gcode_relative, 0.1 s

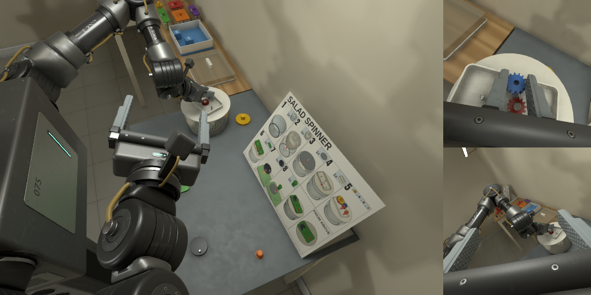R 388 -54 519, 27 96 -7, 91 -28 -31, 110. L 551 374 156, 72 32 -61, 41 -91 1, 25. Camera 395 -358 818, 16 56 -81, 96 -29 -2

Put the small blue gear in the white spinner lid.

T1 G91 G1 X0.0 Y-0.1 Z0.0
T2 G91 G1 X0.1 Y-0.1 Z0.0 A0.0 B0.0 C0.0 S0.0
